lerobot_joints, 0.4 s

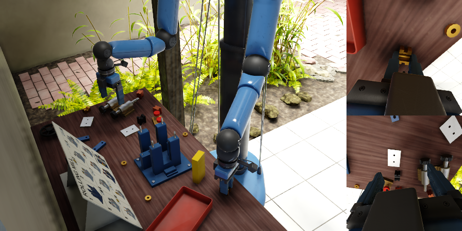R joints 13 3 104 0 -107 -13, 440 -298 982, 0 0 -100, 0 -100 0, 94. L joints 11 12 64 0 -76 -98, 484 293 827, 0 0 -100, -100 -4 0, 24. Torso joints 845. Base. Camera 1221 696 1778, -61 -52 -60, -60 79 -7
{"right_j1.pos": 12.8, "right_j2.pos": 2.8, "right_j3.pos": 104.0, "right_j4.pos": 0.0, "right_j5.pos": -106.9, "right_j6.pos": -12.8, "right_grip.pos": 100, "left_j1.pos": 11.0, "left_j2.pos": 11.9, "left_j3.pos": 64.4, "left_j4.pos": 0.2, "left_j5.pos": -76.2, "left_j6.pos": -98.5, "left_grip.pos": 26, "t1.pos": 845.0, "forward.pos": 0.0, "left.pos": 0.0, "turn_left.pos": 0.0}

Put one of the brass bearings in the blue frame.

{"right_j1.pos": 12.9, "right_j2.pos": 2.8, "right_j3.pos": 104.1, "right_j4.pos": 0.0, "right_j5.pos": -106.9, "right_j6.pos": -12.8, "right_grip.pos": 100, "left_j1.pos": 10.7, "left_j2.pos": 11.3, "left_j3.pos": 66.9, "left_j4.pos": 0.2, "left_j5.pos": -78.1, "left_j6.pos": -98.3, "left_grip.pos": 0, "t1.pos": 845.0, "forward.pos": 0.0, "left.pos": -0.1, "turn_left.pos": 0.0}
